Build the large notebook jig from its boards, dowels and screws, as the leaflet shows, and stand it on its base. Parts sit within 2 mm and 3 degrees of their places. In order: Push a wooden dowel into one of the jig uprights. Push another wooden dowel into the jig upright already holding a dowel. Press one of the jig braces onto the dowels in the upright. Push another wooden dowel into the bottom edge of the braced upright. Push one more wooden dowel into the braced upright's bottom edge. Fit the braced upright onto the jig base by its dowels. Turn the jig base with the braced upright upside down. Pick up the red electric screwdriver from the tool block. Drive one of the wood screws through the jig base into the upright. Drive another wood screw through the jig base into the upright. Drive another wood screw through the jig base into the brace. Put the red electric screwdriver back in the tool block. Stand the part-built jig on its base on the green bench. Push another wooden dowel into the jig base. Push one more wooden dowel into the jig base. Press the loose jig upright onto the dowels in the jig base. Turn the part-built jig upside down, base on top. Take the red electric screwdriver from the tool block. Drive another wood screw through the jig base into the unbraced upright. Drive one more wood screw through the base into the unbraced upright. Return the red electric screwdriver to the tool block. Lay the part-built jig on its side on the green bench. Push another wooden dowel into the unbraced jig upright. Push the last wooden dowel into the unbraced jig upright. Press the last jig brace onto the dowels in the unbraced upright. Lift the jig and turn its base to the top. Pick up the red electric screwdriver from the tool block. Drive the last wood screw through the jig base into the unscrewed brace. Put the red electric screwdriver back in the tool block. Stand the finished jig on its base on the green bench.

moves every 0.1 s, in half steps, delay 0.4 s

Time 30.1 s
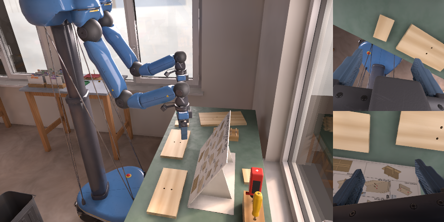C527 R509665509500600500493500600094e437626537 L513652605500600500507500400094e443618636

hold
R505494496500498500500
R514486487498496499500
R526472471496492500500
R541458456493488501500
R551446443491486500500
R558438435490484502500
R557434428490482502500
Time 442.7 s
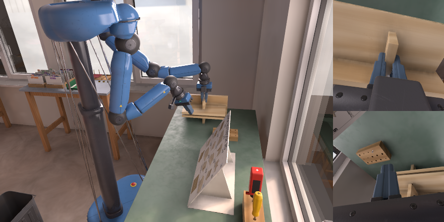C527 R525662559547586518422531555000e430642522 L551674619502600506403500524014e471616622

L498530499
L498518499
L499508497
L499502497497500501514
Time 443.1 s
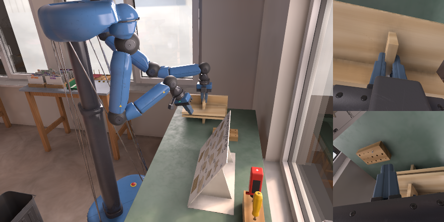C527 R525662559547586518422531555000e430642522 L551675619502600506403500524014e472616622

L499500497
hold
hold
L500500500500500500500
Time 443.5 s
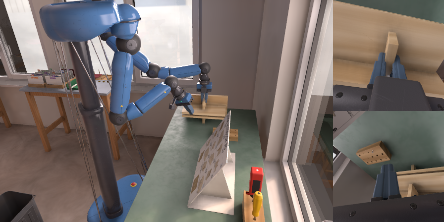C527 R526663559547587518422531555000e430642522 L551675619501600506403500524014e471618622

hold
hold
hold
hold
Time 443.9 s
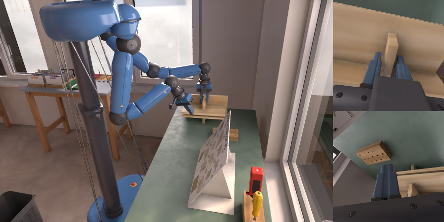C527 R526663559547587518422531555000e430642522 L551675619501600505403500524028e471618622

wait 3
R506500514504500500500 L500492500
R514498530508498502500 L500482500
R526498554514498503500 L500470500498496499500
R538498575521498502500 L500462500495492497472
R547496593528496503500 L501464503488480494500
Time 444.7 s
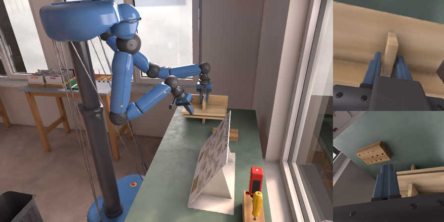C527 R527663560547586519422530555000e431642522 L551674619501600505403500524028e471617622

R550496604529494504500 L502472505482468491500
R549494606529494504500 L503484508475456487500
R550494604529496504500 L505490512471448483500
R548496596528496503500 L505492512469444482500
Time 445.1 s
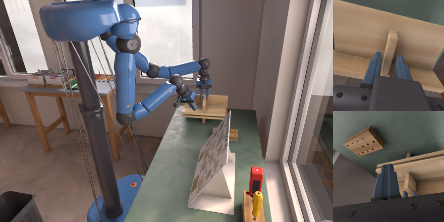C527 R534662576544583533420520557000e442645526 L551667619504600501401504516027e470618624

R540498588525496504500 L507492513466444483500
R528504568519496503500 L506492514466444483500
R518510548511498501500 L506490514469444482500
R510512532 L506490514469444482500
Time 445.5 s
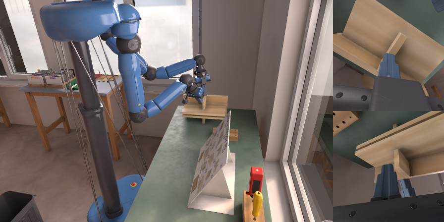C527 R545661599540576551418505557000e456645533 L552664621519597484404515476000e463625629

R503512520503500499500 L507490517469444482500
R501510512 L505492516471446483500
R501508507 L505494512471452485500
L503502504479466489500
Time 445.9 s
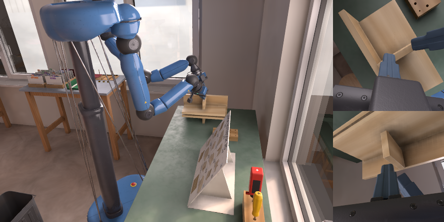C527 R550663611538572558417498556000e462645537 L554662624542587474426516434000e453632632

L502510496488478492500
L500516487
L497516483498498499500
L497514487
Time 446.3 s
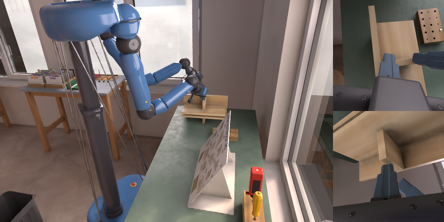C527 R550665613538571559417498556000e463645537 L555661627560576475455506411000e443637632

L499508493
L500504496
hold
hold
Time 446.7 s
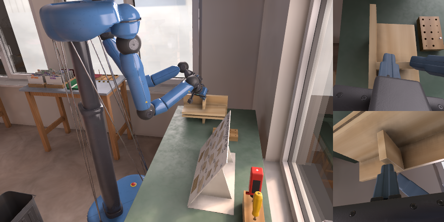C527 R550665613538571559417498556000e463645537 L555664624562575476460505409000e441638631

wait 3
R499498502
hold
hold
R500500500
hold
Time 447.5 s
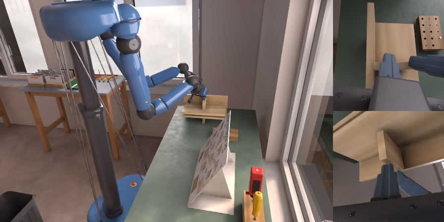C527 R550665613538571559417498556000e463645537 L555665624562575476459505409000e440638631

hold
R500502500 L498502499
R500508500 L497506501
R500512500 L499510502
R500512500 L500512500
R500514500 L500512500
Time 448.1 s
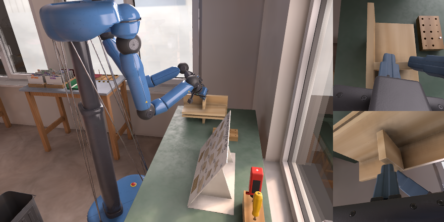C527 R550665613538571559417498556000e463645537 L555665624562575476459505409000e440638631

R500516500 L500516500
R500518500
hold
L500516500500500504500
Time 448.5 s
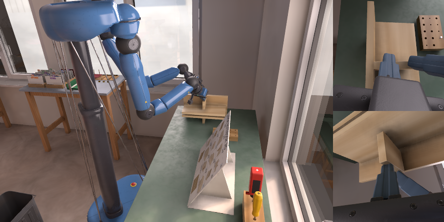C527 R550666613539570560417499556000e462645537 L555666624563574476459505409000e440638631

hold
L500518500
R500524500 L500522500
R502530501 L499528502
R502534501 L499534502
R502538501 L501538503
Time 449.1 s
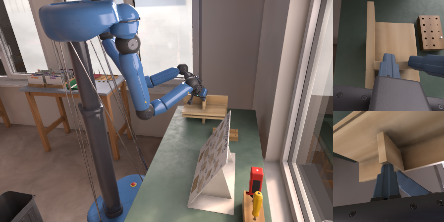C527 R550666613539570560417499556000e462645537 L555666624563574477460506409000e440638631

R501540503 L501542503
R501542503 L501546503
R501544503 L501548503
R501544503 L500550504
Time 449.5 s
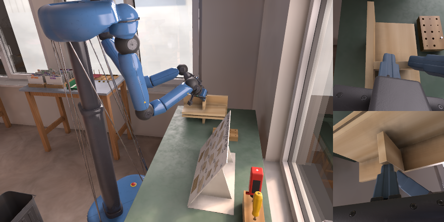C527 R550667613540569561417499556000e462645537 L555667624564573476460506409000e440639631

R501546503 L500552504
R501548503 L500554504
R501548503 L500554504
R501548503 L500556504
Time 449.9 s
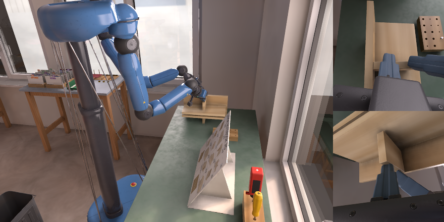C527 R550668613541568561417500556000e461645537 L555667623565572476460506409000e439639631

hold
hold
hold
R501550503 L500556504
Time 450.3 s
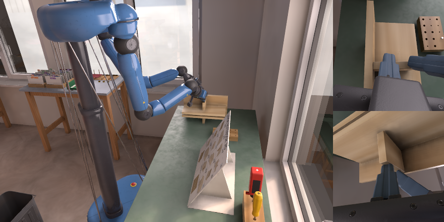C527 R550668613541567561417500556000e461645536 L555668623566571476460507409000e439639631

hold
R503550504 L500558504
R503552504
L500558504
R503552504
hold
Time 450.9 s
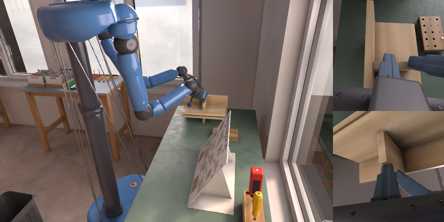C527 R550669613542567561417500556000e461645536 L555668623566571476460507409000e439639631

L502558505
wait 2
R502528501 L500534504
R505506496 L499514506
R505490487 L501498512
R505476473493502505540 L501486516503498508538
R511470452484504510540 L497474519505496512500
R525476430474508516540 L492474521508494520500
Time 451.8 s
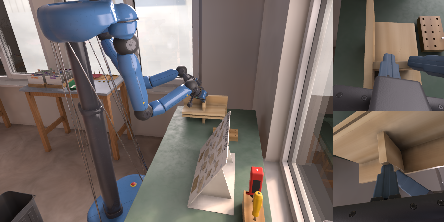C527 R550669613540569561417499556000e462645537 L555668624564573476460506409000e439639631

R546492414463512524540 L489490521511490535500
R563506404453516530540 L489506521515488546500
R568510402451518531540 L489512521516486553500
R562508410452516527540 L484514519518484557500
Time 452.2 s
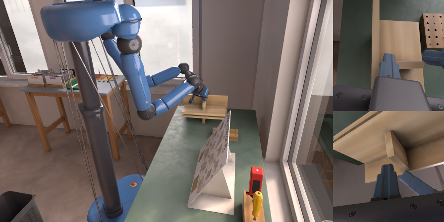C527 R553664605536577553418499558000e467644538 L555664628559578479461505408000e444637632

R542504431465512520500 L481510515517484554500
R523500455478508513500 L480506512515488546500
R509498478487504507500 L482502509510492532500
R501498494 L488500505508494520500
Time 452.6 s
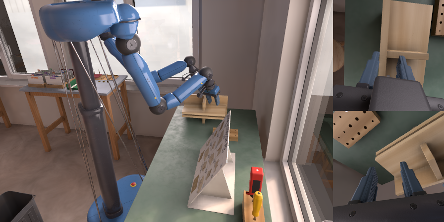C527 R566664585523595520425504567058e487638545 L552665632528596493469502405038e460627631

hold
L499502502501500503500
hold
hold
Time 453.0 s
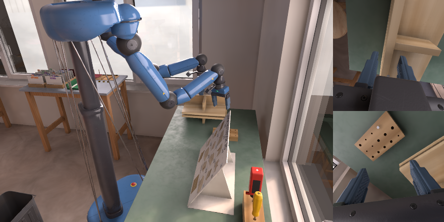C527 R571664576514599505428507569077e493635547 L548666635498600504476503403038e470618630

hold
hold
L501506498500500496500
L501512498499502493500
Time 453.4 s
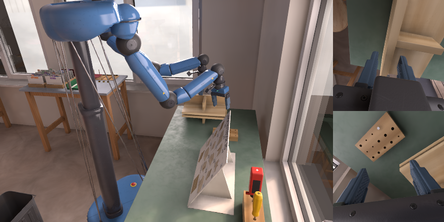C527 R571664576514599505428507569077e493635547 L548666635496600505477504403038e471617630

L501520498499502493500
L500526500501502494500
L500528500
L500526500
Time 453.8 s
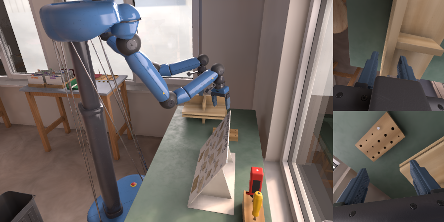C527 R571664576514599505428507569077e493635547 L548668635498600505476504403038e470619630

L500526500
L499526502
L499526502
L499524502
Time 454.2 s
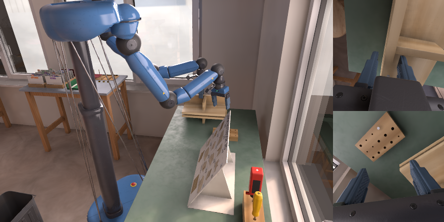C527 R571664576514599505428507569077e493635547 L548673635501600505476505403038e468620629

L500524500
L500524500
L500518500
L500512500
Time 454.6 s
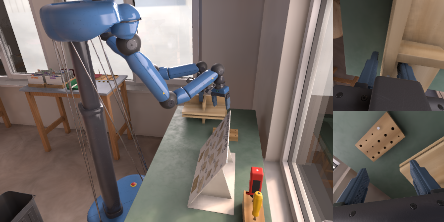C527 R571665576514599505428507569077e493635547 L548679635501600505476505403038e468621630

hold
hold
L499498502498500499462
hold
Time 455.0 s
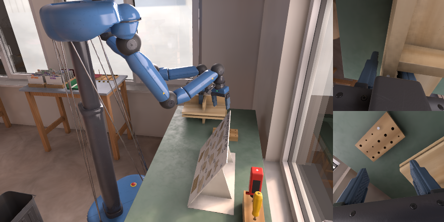C527 R571665576514599505428507569077e493635547 L548683635501600505476505403038e468620630

hold
L500500500
hold
hold
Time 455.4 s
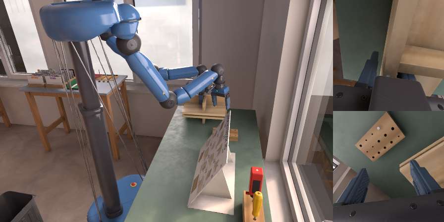C527 R571665576514599505428507569077e493635547 L548683635501600504476505403038e468621630

hold
hold
hold
hold
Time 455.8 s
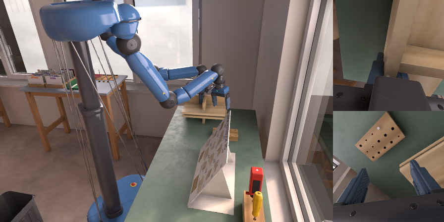C527 R571665576514599505428507569077e493635547 L548684635501600504476505403019e468621630

R508498488498498499500 L500496500
R519496472 L500488500503500499500
R533494449494496499500 L498472504510502498500
R543490430492492498500 L500454509519508494500
R547486412490492497500 L509438513530516486500
R546484400490492497500 L516422517540522480500
R545486395489492499500 L527430514548526477500
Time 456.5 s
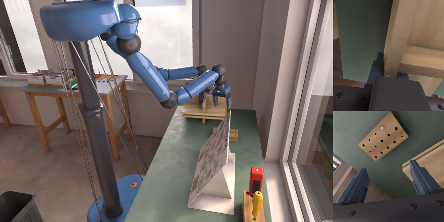C527 R574664572515599503427508568077e495634545 L548683636501600506476507403019e467621629

R541486393488492501500 L537448507549528474500
R536486390488490501500 L540468500551528470500
R530486389488490501500 L538478497553524466500
R522486390487492503500 L529484492552520464500
